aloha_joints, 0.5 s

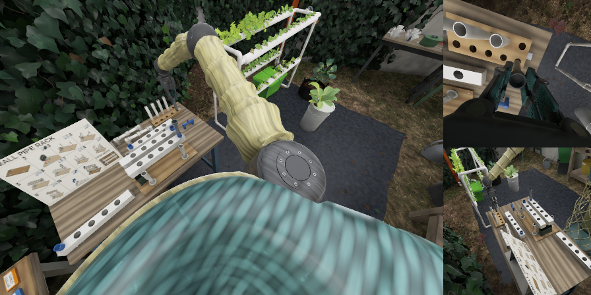R joints 102 34 25 50 -38 -57 2, 928 -563 154, 1 -1 -100, -12 -99 1, 27. Torso joints 797. Base. Camera 94 -59 853, 33 -44 -83, -80 -60 0
[1.772, 0.586, 0.439, 0.875, -0.670, -0.995, 0.032, 0.24, 0.797, 0.000, 0.000, 0.000]

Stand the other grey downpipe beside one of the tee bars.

[2.068, 0.617, 0.302, 1.298, -0.748, -0.894, 0.231, 0.00, 0.797, 0.000, 0.000, 0.000]
